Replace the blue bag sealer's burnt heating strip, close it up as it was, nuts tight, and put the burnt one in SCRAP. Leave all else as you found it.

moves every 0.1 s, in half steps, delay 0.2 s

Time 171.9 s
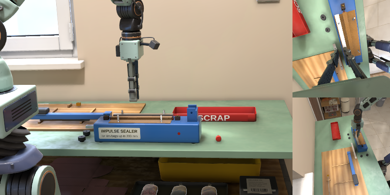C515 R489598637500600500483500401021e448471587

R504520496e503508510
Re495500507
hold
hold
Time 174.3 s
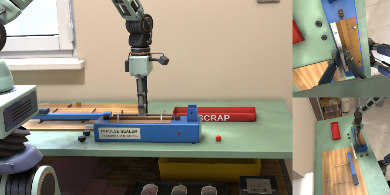C515 R492610635500600500483500402015e452476590

R500452500
R500456500
R500470500
R503484506
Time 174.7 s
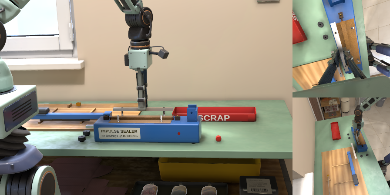C515 R492602635500600500483500402015e448471587

R519500530
R538516557
R547536570
R547550568
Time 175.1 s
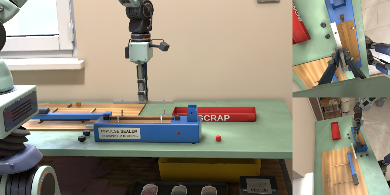C515 R495599639500600500483500402015e451475591

R543556566
R542560562
R538568557
R533572547
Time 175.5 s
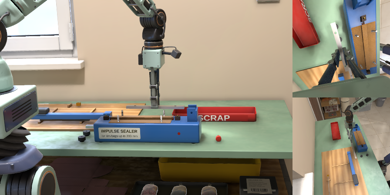C515 R504610654499600499483499402015e458493601

R519562528
R509548509
R502524500
R500510498
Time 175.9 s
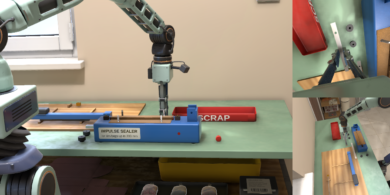C515 R510624662500600499483499401015e461508607

R500502500
R500502500
hold
hold
R500502500500500500511
